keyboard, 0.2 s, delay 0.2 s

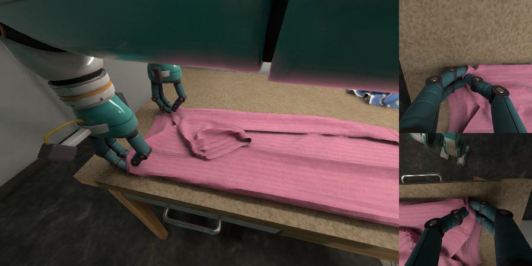R -137 234 164, 5 100 0, -98 5 20, 0, tips 0 -1 142, 12 13 145, -12 15 145. L -88 232 369, 4 100 1, 98 -4 -21, 0, tips 0 6 143, 12 -6 147, -12 -7 143. Base. Head 34 43. Camera 1051, 0 68 73, 100 0 0

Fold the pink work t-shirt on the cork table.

R> d1 r18 j1 L> d1 r18 s1 j1
